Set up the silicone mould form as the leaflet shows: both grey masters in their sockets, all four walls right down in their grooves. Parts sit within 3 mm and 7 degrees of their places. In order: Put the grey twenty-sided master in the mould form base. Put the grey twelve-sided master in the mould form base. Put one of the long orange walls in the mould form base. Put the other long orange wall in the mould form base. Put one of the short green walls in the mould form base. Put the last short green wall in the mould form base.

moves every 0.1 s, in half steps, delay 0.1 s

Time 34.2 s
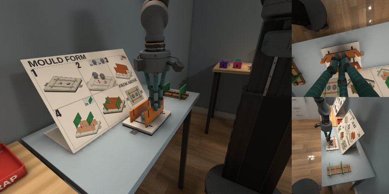C522 R509559367501600503497503400011e536433363

hold
R500502502
R500504502
R500506502
R500506500
R500506498
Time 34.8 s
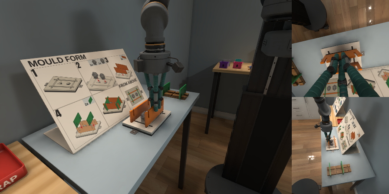C522 R509560367502600503498503400011e535434364

R498504496
R498504498
R500506498
R502510500498500502500
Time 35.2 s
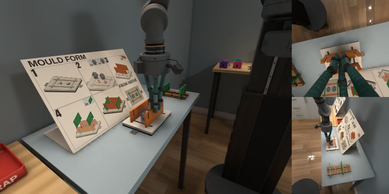C522 R509562367502600503497503400011e535435363

R502510502496500503500
R502506504
R500502502498500500500
hold
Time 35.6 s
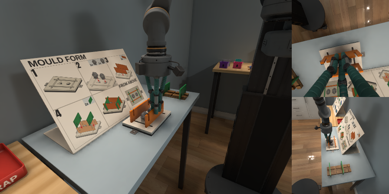C522 R509563367500600501497501400011e534436365

hold
R500502500500500500516
hold
hold
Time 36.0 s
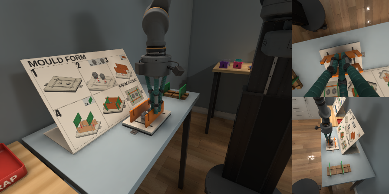C522 R509563367500600501497501400016e534436365

hold
hold
hold
hold
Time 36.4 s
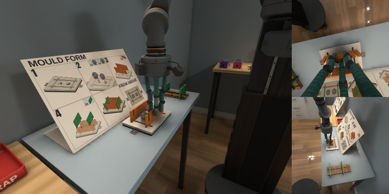C522 R509563367500600501497501400027e534436365

hold
hold
R503468504
R510442513
